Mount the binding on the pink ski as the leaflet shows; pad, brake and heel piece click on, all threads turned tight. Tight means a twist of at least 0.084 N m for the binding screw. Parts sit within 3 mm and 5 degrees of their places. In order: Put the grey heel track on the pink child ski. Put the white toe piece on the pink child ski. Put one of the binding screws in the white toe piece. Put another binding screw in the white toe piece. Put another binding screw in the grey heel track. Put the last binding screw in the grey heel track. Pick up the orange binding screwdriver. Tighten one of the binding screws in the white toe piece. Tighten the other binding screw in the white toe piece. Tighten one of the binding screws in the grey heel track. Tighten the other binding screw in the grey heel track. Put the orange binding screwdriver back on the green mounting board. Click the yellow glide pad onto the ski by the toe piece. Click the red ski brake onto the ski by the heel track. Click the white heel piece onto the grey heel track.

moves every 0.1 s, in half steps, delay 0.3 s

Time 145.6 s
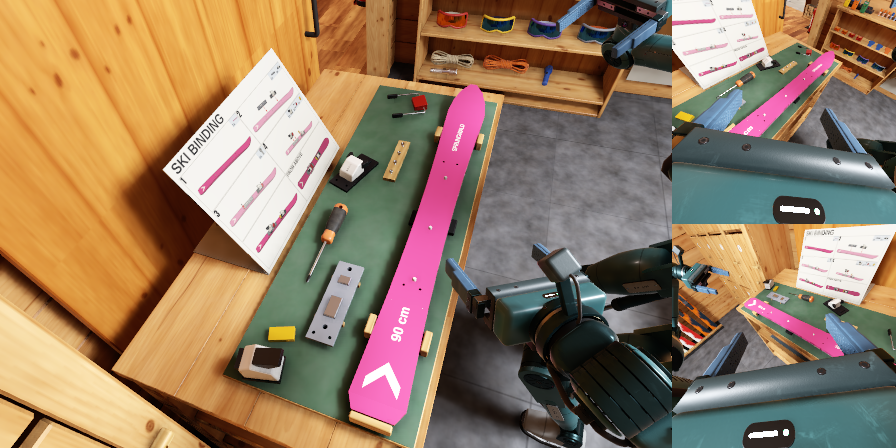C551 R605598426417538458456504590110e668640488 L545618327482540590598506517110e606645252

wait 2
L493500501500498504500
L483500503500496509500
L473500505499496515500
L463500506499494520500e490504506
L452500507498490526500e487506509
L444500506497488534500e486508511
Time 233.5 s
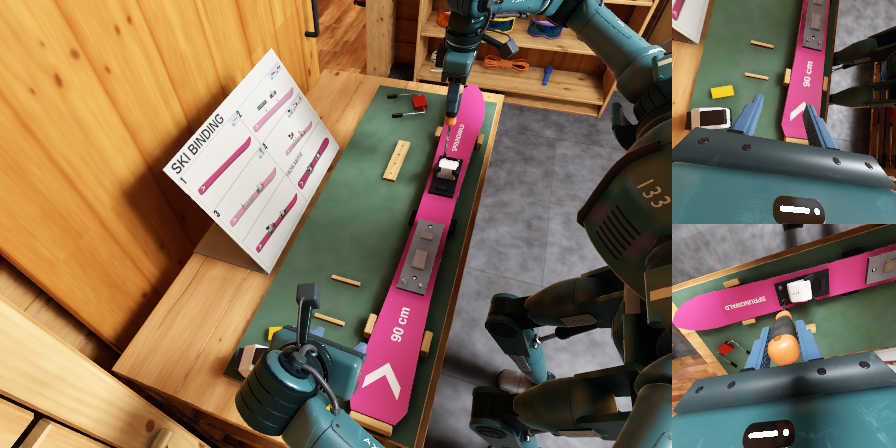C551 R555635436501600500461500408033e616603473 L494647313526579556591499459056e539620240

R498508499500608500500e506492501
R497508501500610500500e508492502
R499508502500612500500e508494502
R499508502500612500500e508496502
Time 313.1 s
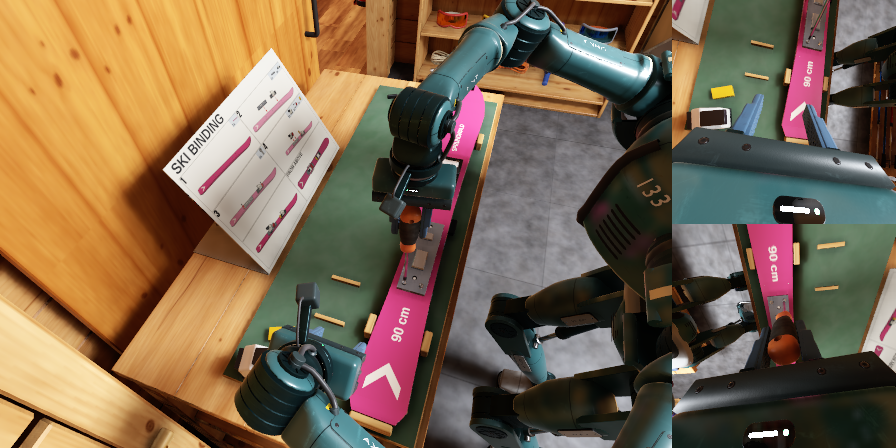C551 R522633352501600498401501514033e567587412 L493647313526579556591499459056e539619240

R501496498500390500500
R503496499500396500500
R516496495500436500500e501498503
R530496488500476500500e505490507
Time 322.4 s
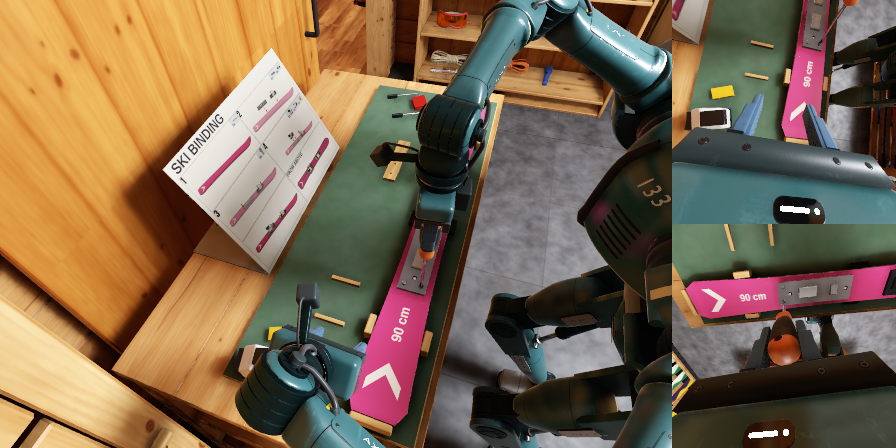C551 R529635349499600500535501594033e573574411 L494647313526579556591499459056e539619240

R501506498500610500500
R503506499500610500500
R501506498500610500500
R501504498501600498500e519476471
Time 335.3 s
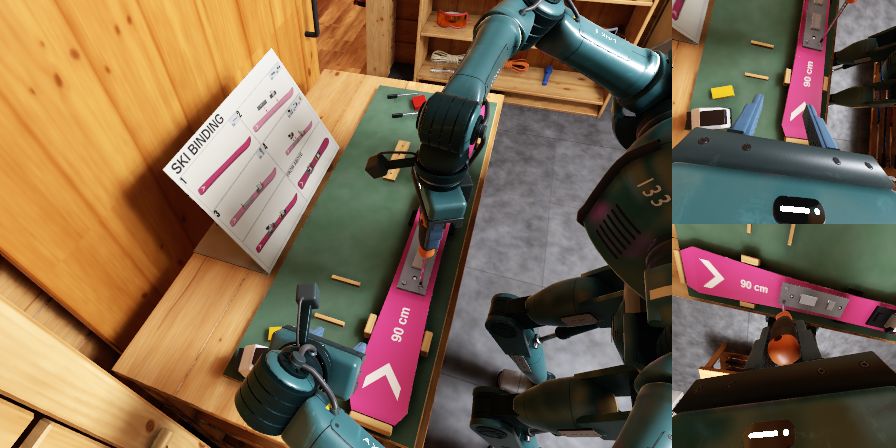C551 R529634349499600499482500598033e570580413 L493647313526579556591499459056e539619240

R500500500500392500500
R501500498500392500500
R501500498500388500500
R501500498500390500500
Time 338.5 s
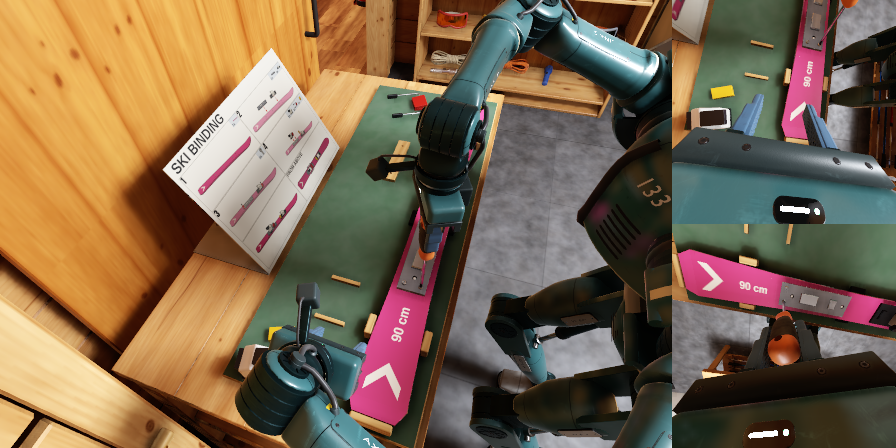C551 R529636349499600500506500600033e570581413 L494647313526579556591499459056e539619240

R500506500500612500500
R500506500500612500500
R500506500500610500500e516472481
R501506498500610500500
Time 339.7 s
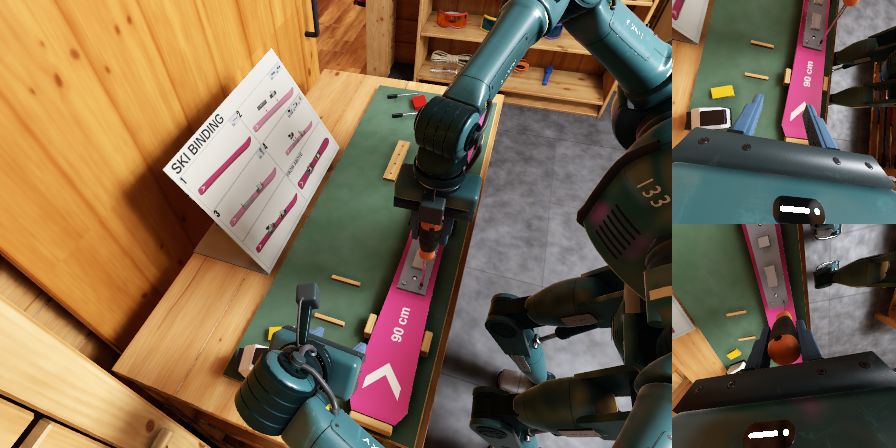C551 R530634349501600501596499472033e577567405 L493647313526579556591499459056e539619240

R498500499499392502500
R500500500500390500500
R500500500500388500500
R498500499500390500500
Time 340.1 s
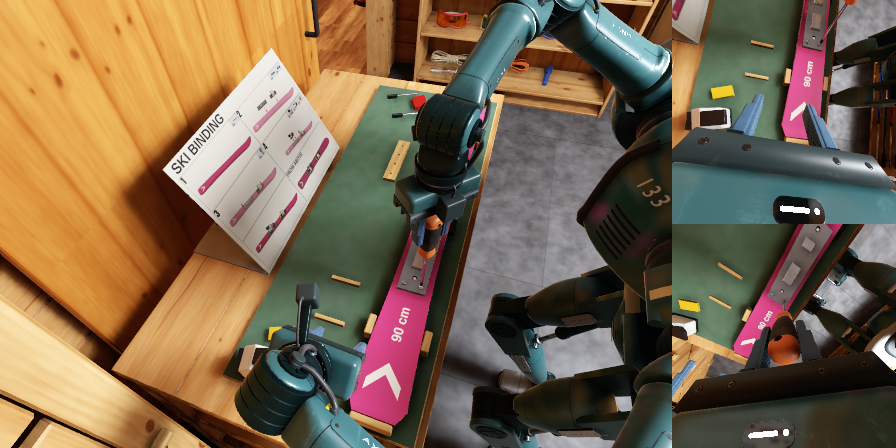C551 R529634349500600500588500548033e574572409 L493647313526579556591499459056e539619240

R498500499499390502500
R500500500499390502500
R500500500500390500500
R501500498500390500500
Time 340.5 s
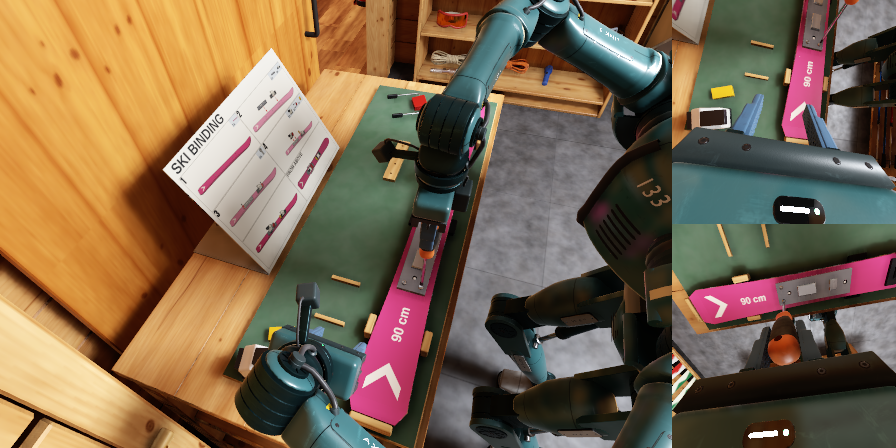C551 R529634349499600500524500597033e571578412 L493647313526579556591499459056e539619240

R499500497500390500500
R500500500500388500500
R501500498500390500500
R501500498499388502500e494516504
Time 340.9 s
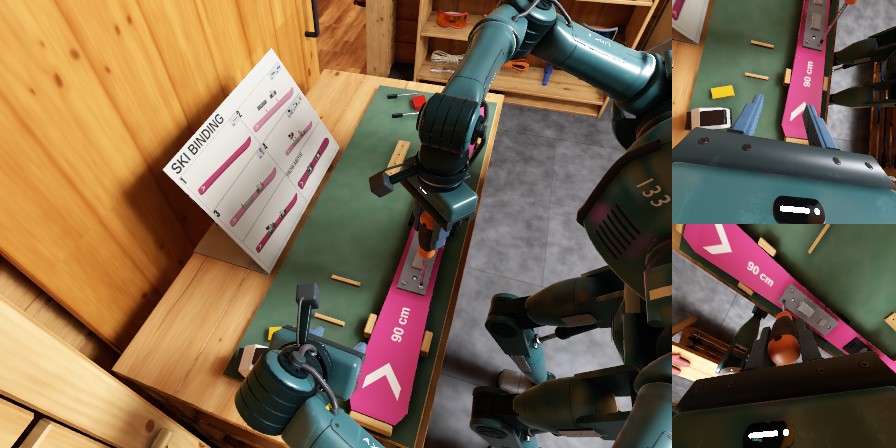C551 R529634349499600499445500583033e569583414 L493647313526579556591499459056e539619240

R501500498500390500500
R500500500500390500500
R500500500500388500500
R502500501500390500500
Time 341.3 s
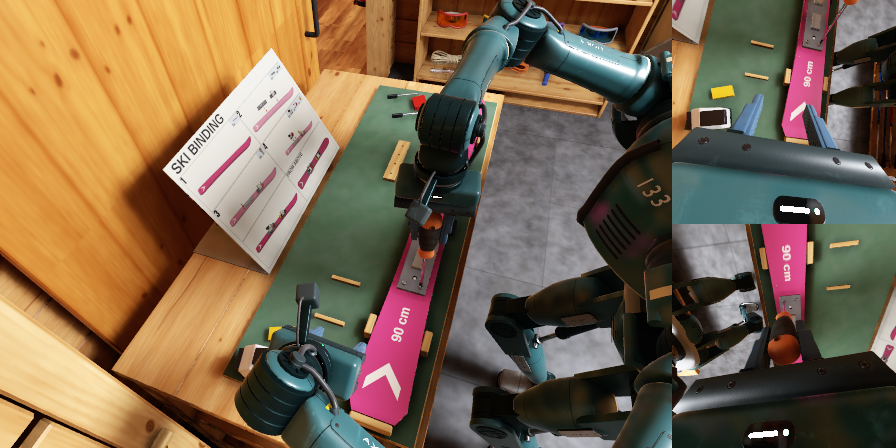C551 R529634349499600498401500516033e567588415 L493647313526579556591499459056e539619240

R503500499500390500500
R500502500500396500500
R500508500500420500500
R500514500500448500500
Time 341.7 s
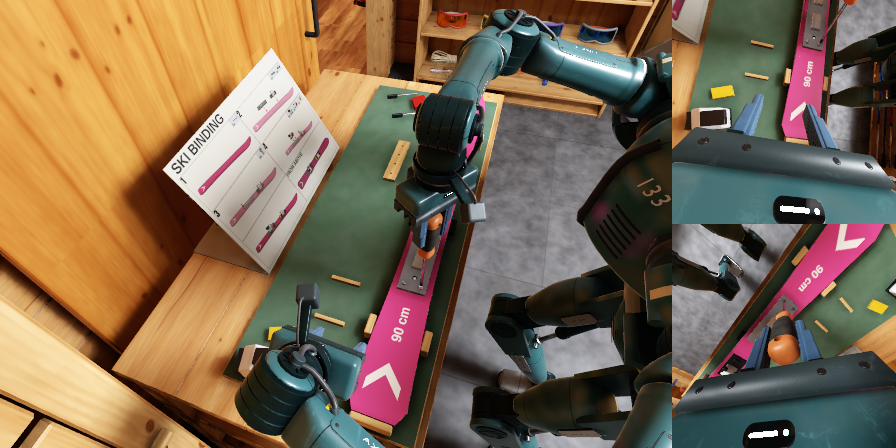C551 R529634349501600498422499438033e565592415 L493647313526579556591499459056e539619240

R501510498500474500500
R500506500
hold
hold
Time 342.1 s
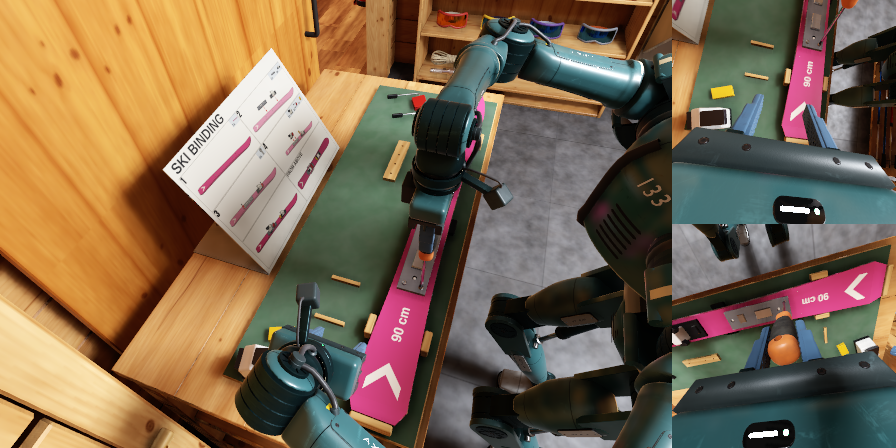C551 R530636349502600499463499407033e564595415 L494647313526579556591499459056e539619240

R498506499500540500500
R498506499500580500500
R498506499500596500500
R499506502500598500500
R499506502500600500500e507480504
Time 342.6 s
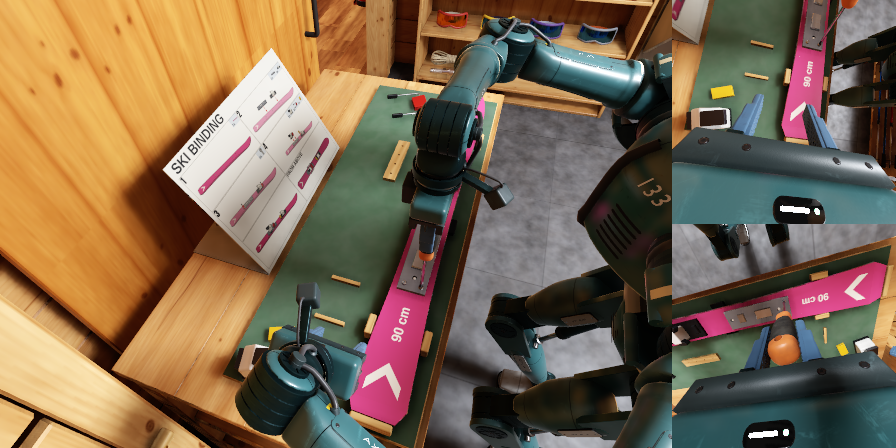C551 R530636349502600499455499411033e564595414 L494647313526579556591499459056e539619240

R497506501500598500500
R498506499500600500500
R500506500500598500500
R500506500500598500500
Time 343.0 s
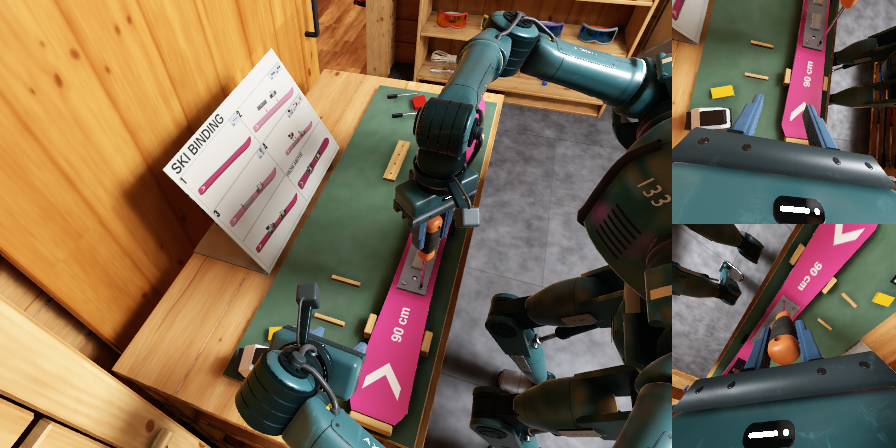C551 R529636349501600498408500462033e566592415 L494647313526579556591499459056e539619240

R499506502500600500500
R499506502500600500500
R499506502500594500500
R500506500500560500500
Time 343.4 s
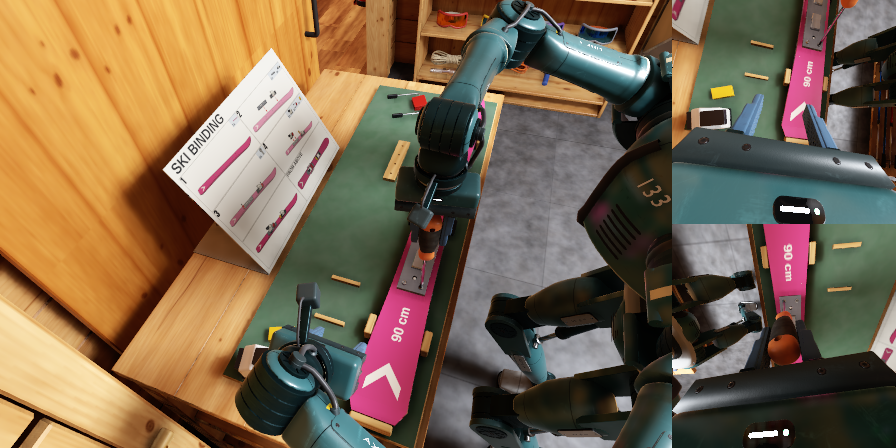C551 R529636349499600498405500531033e567588415 L494647313526579556591499459056e539619240

hold
hold
hold
R497506501500514500500
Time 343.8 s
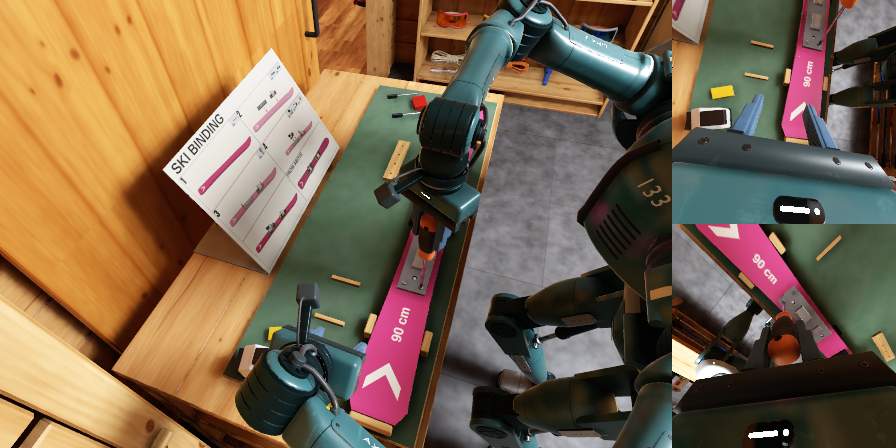C551 R529636349498600498439500579033e568585415 L494647313526579556591499459056e539619240

R497506501500520500500
R498506499500516500500
hold
hold
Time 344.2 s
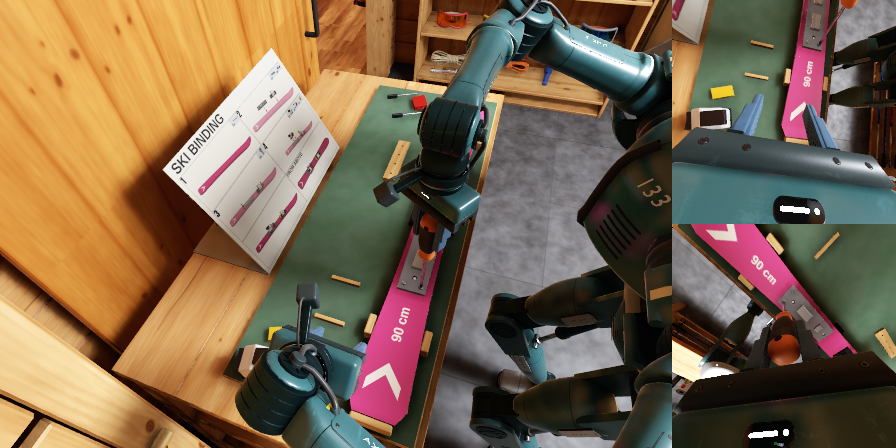C551 R529636349498600499442500582033e568585415 L494647313526579556591499459056e539619240

R497498501498488499500
R497490501498468499500 L501500503500500500492
R500488500500434500500 L507494517505500498500
R502490501499412502500 L516488539512500495500
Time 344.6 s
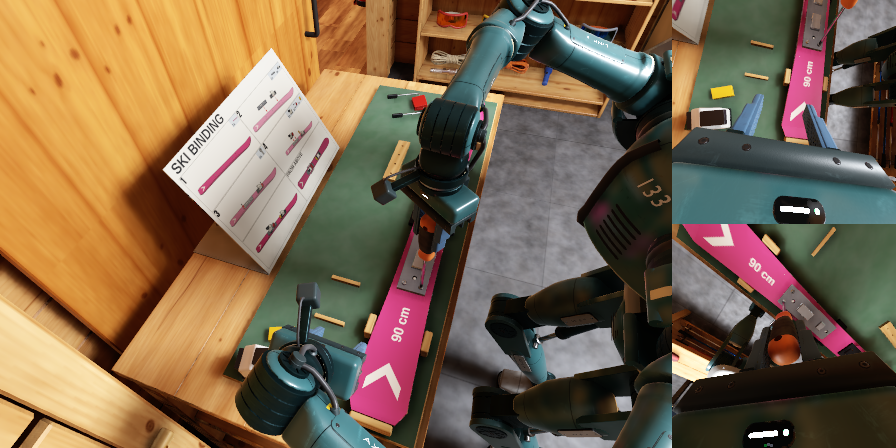C551 R529636349499600499447500585033e568585414 L494647313526579556591499459056e539619240

R500488509496436504500 L528482565520498492500
R496484521490476506500 L536478585525498490500
R495484538480494508500 L542472596530498488500
R494488553472498511500 L542470599531498486500
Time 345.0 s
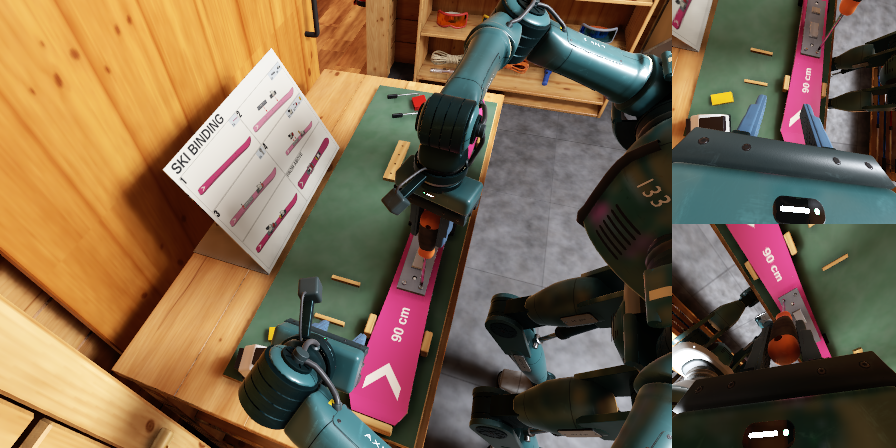C551 R529634349499600498416500554033e567587415 L495646317527576559591499459048e539620240

R492490561469498514500 L542470599531498486500
R493492564468496515500 L542468599533498487500e485516522
R494494562468496515500 L542470599533498487500
R492494561467496513500e550542583 L542470599530498488500
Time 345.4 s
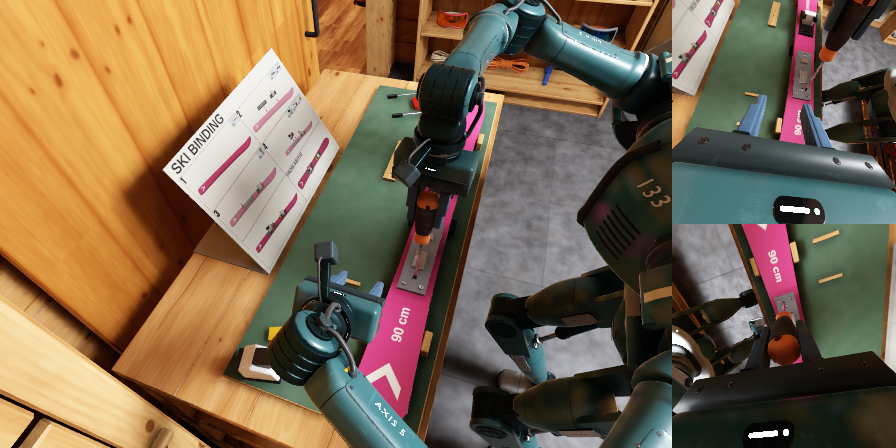C551 R528631357493598484410501544033e571589429 L504641337532560573592500460048e537623243

R491492563467496513500 L542470596530498488500
R494490562469498514500 L538472586528496489500
R494492562469498514500 L531478569523498489500
R494490562469496514500 L521482548517498493500
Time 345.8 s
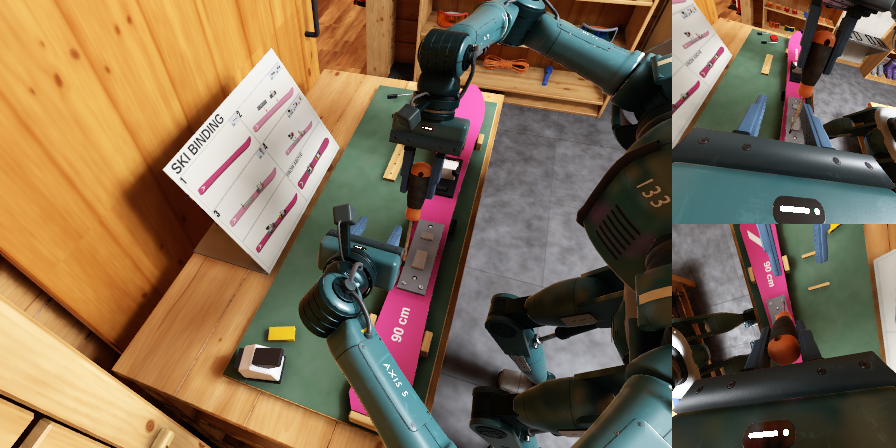C551 R526629370483590460409501541033e581598449 L513634358536538585592500461048e533627249

R494492553474496512500 L508492524
R495494538479498510500 L504498506503500499500
R497496519
R499498506
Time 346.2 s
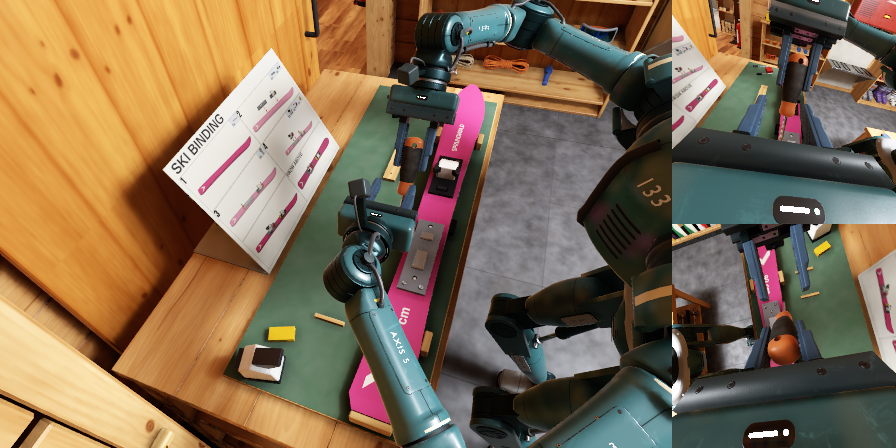C551 R525627384476576440408501538033e593609462 L520629373536521591593500463048e530633256

hold
hold
L504504511
L507508521
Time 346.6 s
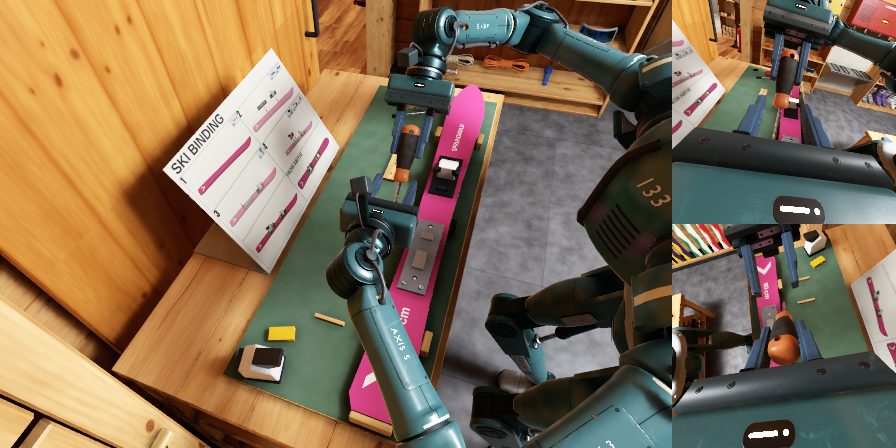C551 R524626389473569433407500537033e598614466 L520628374536519591593500463048e530633257

R500500500499500502500 L509510531
L511510537
L514508538
L515508537
